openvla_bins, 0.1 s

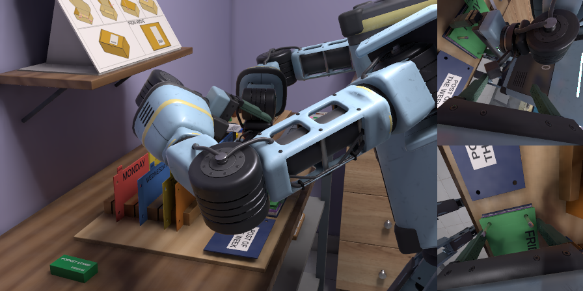R 86 110 1160, 0 95 31, -95 -9 30, 104. L 65 -15 1020, 82 37 44, 51 -81 -27, 90. Base. Camera 1357, 0 -95 -31

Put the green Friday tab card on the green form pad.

128 128 128 128 128 128 255 128 128 126 127 129 138 254 128 128 128
